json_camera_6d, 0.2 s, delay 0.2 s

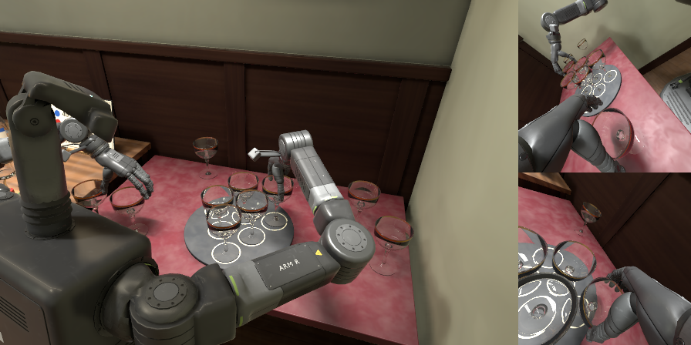R 53 42 1024, -1 84 54, -20 -53 82, 90, tips 15 -7 124, 21 98 125, 4 97 125, -13 93 121, -28 94 107. L -391 62 987, -1 84 54, -99 -9 12, 96, tips 15 19 120, 21 -112 121, 4 -113 122, -13 -113 118, -28 -106 101. Base. Camera 742, 1 -84 -54
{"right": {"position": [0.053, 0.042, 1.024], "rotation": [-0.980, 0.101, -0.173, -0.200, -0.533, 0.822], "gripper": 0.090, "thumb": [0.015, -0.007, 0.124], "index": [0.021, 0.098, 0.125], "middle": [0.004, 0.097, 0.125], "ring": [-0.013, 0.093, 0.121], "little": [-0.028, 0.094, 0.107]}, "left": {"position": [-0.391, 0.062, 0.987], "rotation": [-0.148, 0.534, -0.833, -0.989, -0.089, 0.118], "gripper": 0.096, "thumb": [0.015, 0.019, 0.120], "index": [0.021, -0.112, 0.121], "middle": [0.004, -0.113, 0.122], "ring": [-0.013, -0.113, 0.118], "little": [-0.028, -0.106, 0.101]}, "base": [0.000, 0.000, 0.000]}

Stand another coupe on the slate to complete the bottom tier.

{"right": {"position": [0.050, 0.049, 1.028], "rotation": [-0.980, 0.101, -0.173, -0.200, -0.533, 0.822], "gripper": 0.074, "thumb": [0.014, 0.002, 0.125], "index": [0.020, 0.091, 0.126], "middle": [0.004, 0.095, 0.125], "ring": [-0.012, 0.090, 0.121], "little": [-0.028, 0.095, 0.107]}, "left": {"position": [-0.391, 0.081, 0.999], "rotation": [-0.148, 0.537, -0.831, -0.989, -0.083, 0.123], "gripper": 0.085, "thumb": [0.015, 0.003, 0.124], "index": [0.021, -0.097, 0.125], "middle": [0.004, -0.095, 0.125], "ring": [-0.013, -0.094, 0.121], "little": [-0.028, -0.095, 0.107]}, "base": [0.000, 0.000, 0.000]}
